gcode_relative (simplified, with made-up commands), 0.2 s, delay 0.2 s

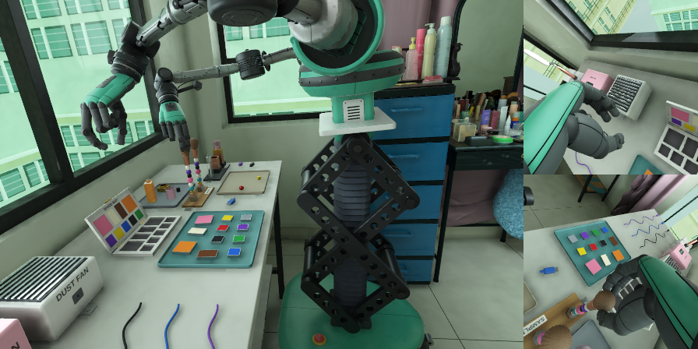R 484 80 196, -1 -2 -100, -52 85 -1, 28, tips 15 24 124, 24 68 126, 7 67 125, -10 40 66, -21 39 60. L 501 378 287, 1 0 -100, -50 -87 0, 24, tips 15 -27 125, 24 -67 126, 6 -67 125, -10 -40 66, -21 -39 60. Base. Camera 59 939 414, 20 -92 -34, -98 -18 -8

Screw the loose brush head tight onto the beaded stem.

T1 G91 G1 X-0.1 Y0.1 Z0.5 A0.1 B-0.5 C-19.3 S9.6
T1 M100 (thumb) 0.8 9.6 -4.1
T1 M100 (index) 0.0 -4.9 -2.0
T1 M100 (middle) -0.2 -5.4 -3.0
T1 M100 (ring) 0.0 -1.0 -1.0
T1 M100 (little) 0.0 -1.0 -1.0
T2 G91 G1 X0.0 Y0.0 Z0.0 A0.0 B0.0 C0.0 S24.8
